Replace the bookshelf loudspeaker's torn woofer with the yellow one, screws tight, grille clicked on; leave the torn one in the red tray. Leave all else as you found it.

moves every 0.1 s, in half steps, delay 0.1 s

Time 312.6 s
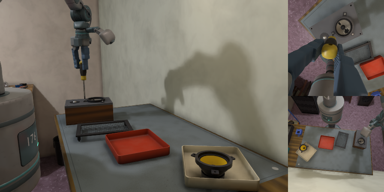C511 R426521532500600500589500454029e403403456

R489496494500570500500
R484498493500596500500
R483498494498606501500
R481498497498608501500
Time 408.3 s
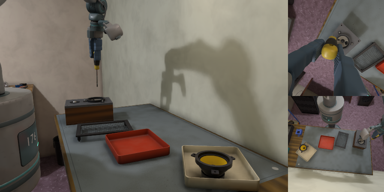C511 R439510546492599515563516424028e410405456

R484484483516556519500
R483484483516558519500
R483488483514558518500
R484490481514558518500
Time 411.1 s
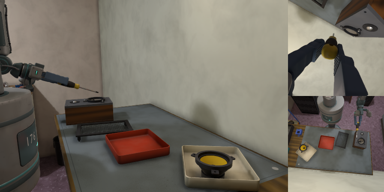C511 R411536508585533542451515586028e358421472

R489598477524520480500
R492594480523516482500
R494590485518510486500
R498580490512506493500
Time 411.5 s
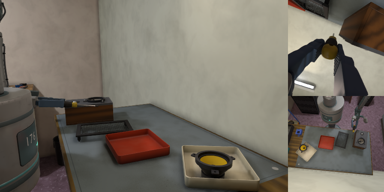C511 R409555504594514532467507594028e345456486

R502570495507502497500
R504556499
R504542499
R502528499
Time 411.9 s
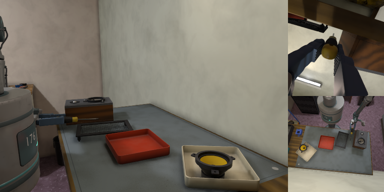C511 R408574503596506529471500596028e343476489

R502518499
R501508497
hold
R499498498500502500500
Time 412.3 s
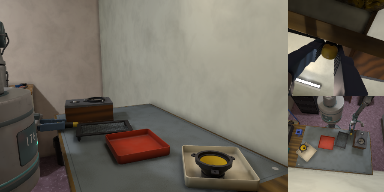C511 R409579503595506529471500596028e343481489

hold
hold
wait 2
R502496499
hold
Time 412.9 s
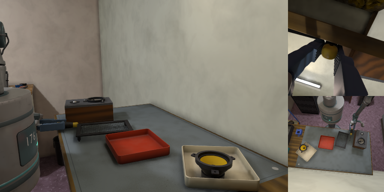C511 R408579503596506528472500596028e343481489

R502498499
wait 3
R501498497
R501500497
R501502497
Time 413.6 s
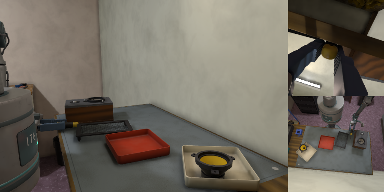C511 R409579503596506528472500596028e344481489

R501504497
R501504497
R502504499
R501498497
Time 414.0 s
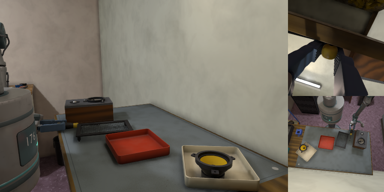C511 R409580503596506528472500596028e344482489

hold
hold
hold
hold
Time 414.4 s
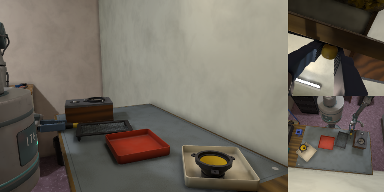C511 R409580503596506528471500596028e344482489

hold
R502498499500500500519
hold
hold
hold
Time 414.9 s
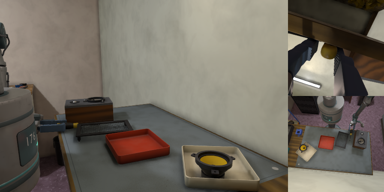C511 R409580503596506529471500596042e344482489

hold
R500496500
R500492500
R498488501
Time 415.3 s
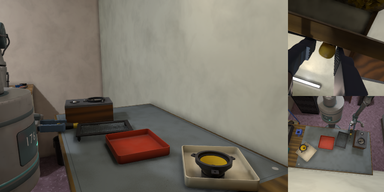C511 R409580503596506528471500596047e344482489

R498478501
R496462501
R496446501
R496436500
